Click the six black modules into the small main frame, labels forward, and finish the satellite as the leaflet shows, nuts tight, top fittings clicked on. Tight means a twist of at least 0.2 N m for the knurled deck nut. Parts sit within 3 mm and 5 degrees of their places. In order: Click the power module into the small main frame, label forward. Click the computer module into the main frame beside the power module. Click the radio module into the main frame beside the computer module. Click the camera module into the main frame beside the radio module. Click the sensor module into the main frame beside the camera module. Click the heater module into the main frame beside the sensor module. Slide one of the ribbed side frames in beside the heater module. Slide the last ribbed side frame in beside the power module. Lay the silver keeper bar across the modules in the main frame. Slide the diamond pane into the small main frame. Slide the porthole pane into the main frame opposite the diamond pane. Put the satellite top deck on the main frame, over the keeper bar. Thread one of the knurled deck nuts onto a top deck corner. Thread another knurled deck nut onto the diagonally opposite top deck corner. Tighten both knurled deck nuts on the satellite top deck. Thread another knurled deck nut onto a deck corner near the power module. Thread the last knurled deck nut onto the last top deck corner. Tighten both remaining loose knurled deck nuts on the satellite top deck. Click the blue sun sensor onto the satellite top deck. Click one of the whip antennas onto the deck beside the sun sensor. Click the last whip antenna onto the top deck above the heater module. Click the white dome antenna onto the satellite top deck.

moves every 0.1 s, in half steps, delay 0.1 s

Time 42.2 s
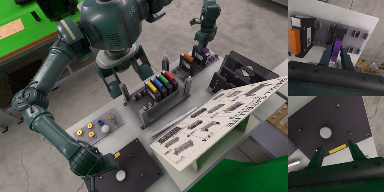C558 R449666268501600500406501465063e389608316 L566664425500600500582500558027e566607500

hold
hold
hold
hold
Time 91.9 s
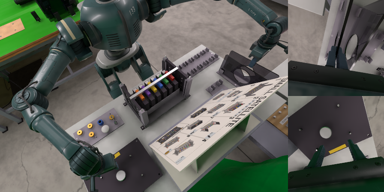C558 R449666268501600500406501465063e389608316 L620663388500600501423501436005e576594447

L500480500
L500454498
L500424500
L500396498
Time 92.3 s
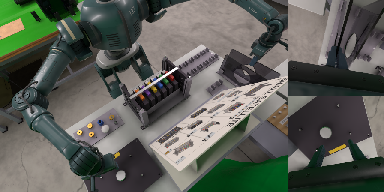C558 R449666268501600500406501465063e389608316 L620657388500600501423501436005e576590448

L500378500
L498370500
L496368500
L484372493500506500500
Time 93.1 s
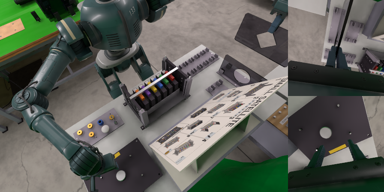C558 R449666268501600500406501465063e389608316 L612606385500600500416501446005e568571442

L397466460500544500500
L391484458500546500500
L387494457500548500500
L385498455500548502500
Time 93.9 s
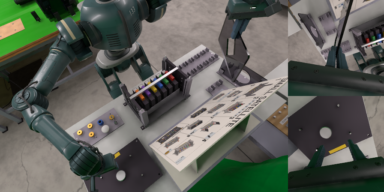C558 R449666268501600500406501465063e389608316 L566600366501600500401501511005e562564437

L389500456500548502500
L389502456500548502500
L389500458500548500500
L387498457500548500500e454486444
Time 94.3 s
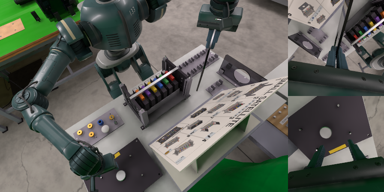C558 R449666268501600500406501465063e389608316 L542600356501600500411500546005e555562426

L387500457500546500500
L393514458500546500500
L403540463500542502500
L424560470500532502500
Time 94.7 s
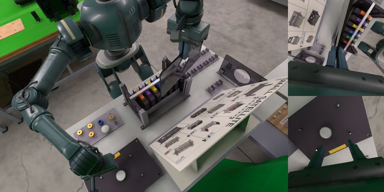C558 R449666268501600500406501465063e389608316 L519602347501600500432500573005e546562413

L455572483500518500500
L481564493498510500500
L494544500
L500524500
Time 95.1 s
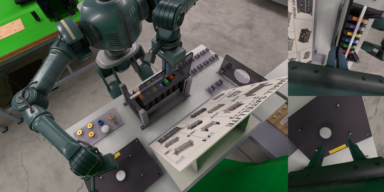C558 R449666268501600500406501465063e389608316 L510615343501600500442500581005e545566409

L502514500
hold
hold
L500498500
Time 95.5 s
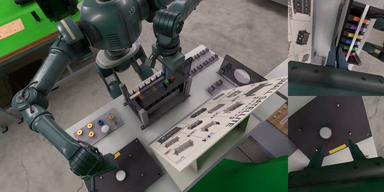C558 R449666268501600500406501465063e389608316 L511619343500600500442501582005e547568409

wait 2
L500508500e498498500
L500518500e500502500
L500528500e504508498
L500534500e506512496
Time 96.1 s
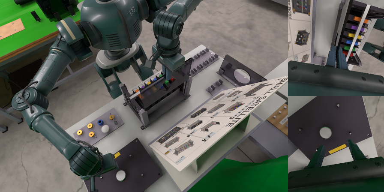C558 R449666268501600500406501465063e389608316 L510621343501600499442501582005e547568409

L500544500e508516495
L500556500e511522493
L500572500e511528491
L500580500e509532489
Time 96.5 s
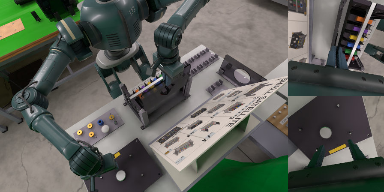C558 R449666268501600500406501465063e389608316 L511632343501600500442501582005e549573407

L500582500e509536487
L500580500e507536486
L500568502e505530488
L500550502e503522492
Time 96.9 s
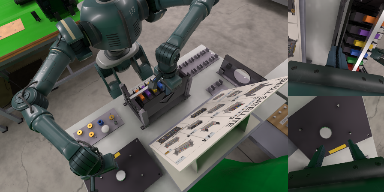C558 R449666268501600500406501465063e389608316 L510648343500600500442501582005e550579405

L500532500e500514494
L500522500e500510496
L500510500
hold
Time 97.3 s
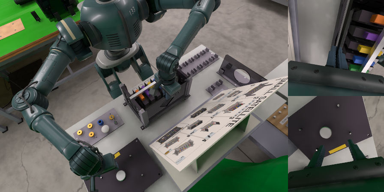C558 R449666268501600500406501465063e389608316 L510656343500600500442501582005e551582404

hold
L500506500502500502522
hold
L500504500500500500500
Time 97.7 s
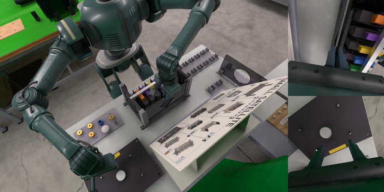C558 R449666268501600500406501465063e389608316 L510657343500600500442500582016e551583404

hold
hold
hold
L502498500
L502488500
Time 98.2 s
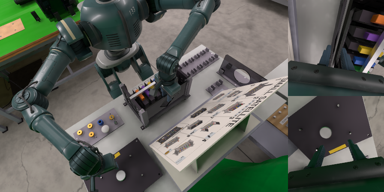C558 R449666268501600500406501465063e389608316 L510656343500600500442500582027e551583404

L500472500
L504450502500498500500
L514436505500494500500
L537448513500482500500
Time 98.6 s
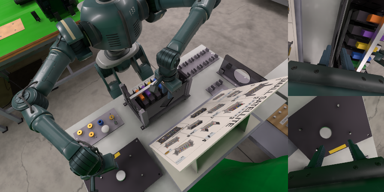C558 R449666268501600500406501465063e389608316 L511649343500600500441500581027e551580405

L563470521502472500500
L584490528502462500500
L598498533500456500500e546492562
L605500538500452500500
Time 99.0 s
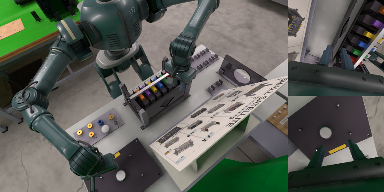C558 R449666268501600500406501465063e389608316 L525643348500600500425500566027e557577413

L607500538500452500500
L607502538500452500500
L608502536500452498500
L606500536502452498500
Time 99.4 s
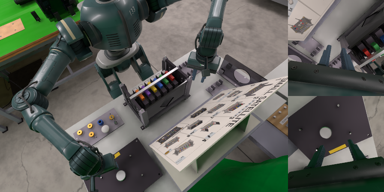C558 R449666268501600500406501465063e389608316 L551643358500600500405500531027e567578431

L606500536502452500500e520504550
L608500536500452500500e516504547
L608500536500452498500e515508541
L607502538500452498500e513510535
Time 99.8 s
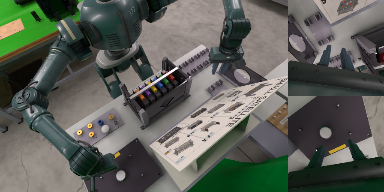C558 R449666268501600500406501465063e389608316 L571643365500600500400500500027e570579439

L608502536500452500500
L608500536500452500500
L606502536500452498500
L598506533500456498500
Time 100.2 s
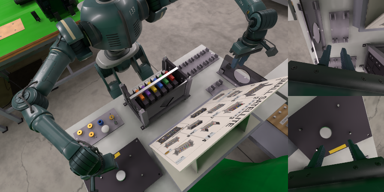C558 R449666268501600500406501465063e389608316 L596644374500600500408500461027e573582446

L584514530500462498500
L559532520500474500500
L535546513500484500500
L518542505
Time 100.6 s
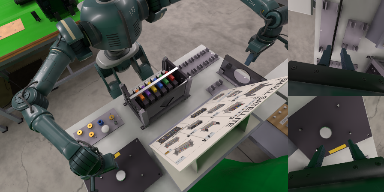C558 R449666268501600500406501465063e389608316 L609648379500600500417500444027e574585446

L506530500500498498500
L500518500
L498510500
hold
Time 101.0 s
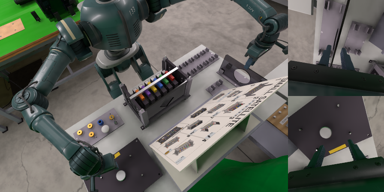C558 R449666268501600500406501465063e389608316 L610654380500600500419501442027e575588445

hold
hold
L502508500
L502518500
L500528500
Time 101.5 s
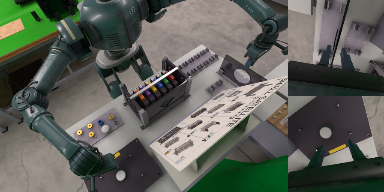C558 R449666268501600500406501465063e389608316 L610656380501600500419501442027e575589445

L500534500
L500528500
L500518500
L500510500
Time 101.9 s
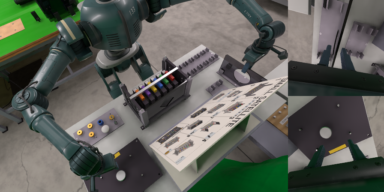C558 R449666268501600500406501465063e389608316 L610662380501600500419501442027e576592445

L500508500
hold
hold
hold
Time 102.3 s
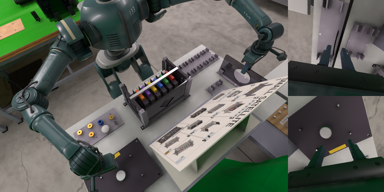C558 R449666268501600500406501465063e389608316 L610663380501600500419501442027e576592445

L500498500500500500473
hold
L500500500
hold
hold
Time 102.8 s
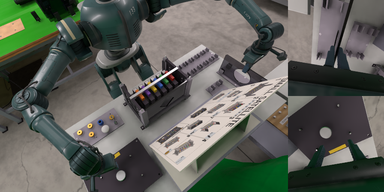C558 R449666268501600500406501465063e389608316 L610663380501600500419501442005e576592445

hold
L500494500
L500480500
L500454500
L498424500
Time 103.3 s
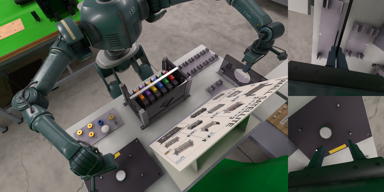C558 R449666268501600500406501465063e389608316 L610660380501600501419501442005e575590445

L490398499500504500500
L478382500500508500500
L458380499500514500500
L438390501500522500500
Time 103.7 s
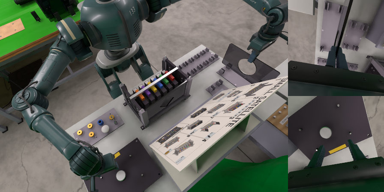C558 R449666268501600500406501465063e389608316 L607638380501600500416501445005e573582448

L418408502500530500500
L402428503502536500500
L390448500502540502500
L384462499500542502500
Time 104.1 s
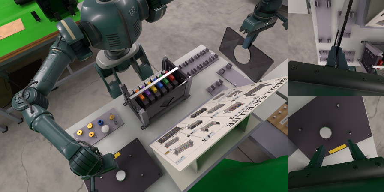C558 R449666268501600500406501465063e389608316 L592621380501600500407501462005e572576452

L380470501500542502500
L379472503500542502500e488476501
L380474501500544500500e484472493
L378474501500544500500e483472485
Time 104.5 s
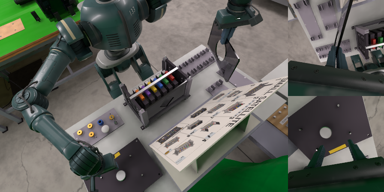C558 R449666268501600500406501465063e389608316 L567614379501600500400501492005e570571453

L378474501502544502500e482472477
L378474501502544502500
L378474499500542502500
L378474501500542502500
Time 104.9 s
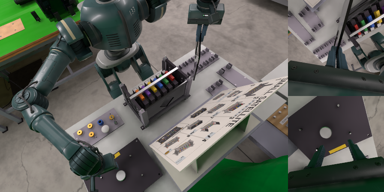C558 R449666268501600500406501465063e389608316 L541608379501600500403501524005e566565449

L378474501500544502500
L378474501500544502500e457462453
L378474501500544502500
L378476501500544502500
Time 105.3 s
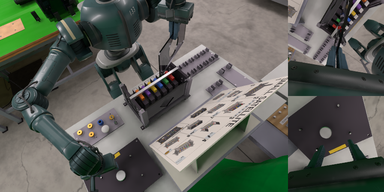C558 R449666268501600500406501465063e389608316 L516603379501600500415500553005e559558440

L384500499500542502500
L392534498500538502500
L418560500500528502500e466500449
L452574500500516500500
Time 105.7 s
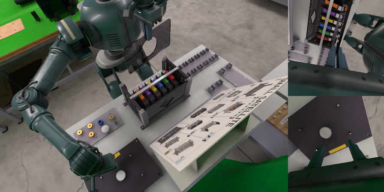C558 R449666268501600500406501465063e389608316 L489605379500600500438500578005e547554425

L480566500500508502500
L494548500
L500526500
L500514500
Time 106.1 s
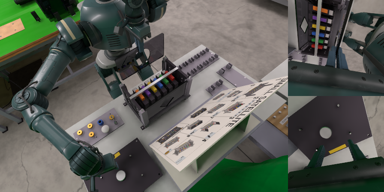C558 R449666268501600500406501465063e389608316 L485616379500600500442500582005e547556421

L500506500
hold
hold
hold
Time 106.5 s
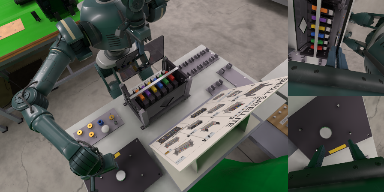C558 R449666268501600500406501465063e389608316 L485618379499600500442500582005e547557421

L500508500500500498500
L500518498
L500528498
L500534500
L500546502
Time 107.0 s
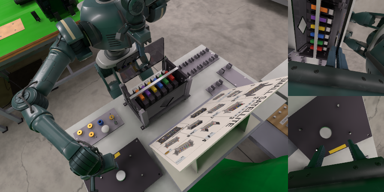C558 R449666268501600500406501465063e389608316 L485622379500600500442500582005e547558419

L500558500e499514486
L500570500e498518480
L500578500e500524474
L500582500e498528470
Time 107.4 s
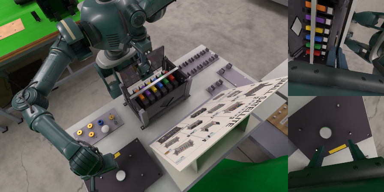C558 R449666268501600500406501465063e389608316 L485636379500600500442500582005e547563414

L500580500e496528472
L500566500e496524476
L500548500e495518482
L500532502
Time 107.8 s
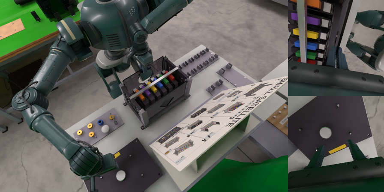C558 R449666268501600500406501465063e389608316 L485652379500600500442500582005e547568409

L500522502
L500510500
hold
hold
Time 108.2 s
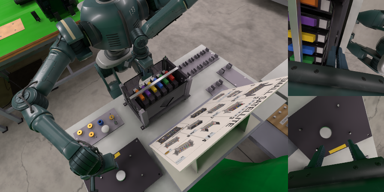C558 R449666269501600499406501465063e389608316 L485655379500600500442500582005e546569408

R510510495 L500506500500500500522
R523518490 L500504500
R537532485 L500492500
R543542483 L502472500
